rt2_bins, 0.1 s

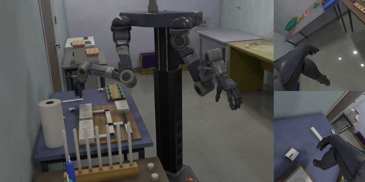R 257 -471 87, 0 0 -100, -37 -93 0, 37, tips 15 21 125, 24 73 126, 6 73 126, -10 40 66, -22 39 59. L 268 538 215, 0 0 -100, -50 -87 0, 96, tips 15 12 123, 21 -106 124, 4 -106 125, -13 -107 122, -28 -104 102. Base. Camera 1607 1015 772, -76 -56 -33, -58 81 -6

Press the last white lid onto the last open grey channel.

0 121 111 128 129 129 117 156 128 128 128 128 128 128 128 128 128 128 128 128 128 128 128 128 128 128 128 128 128 0 128 128 128 128 128 128 128 128 128 128 128 128 128 128 128 128 128 128
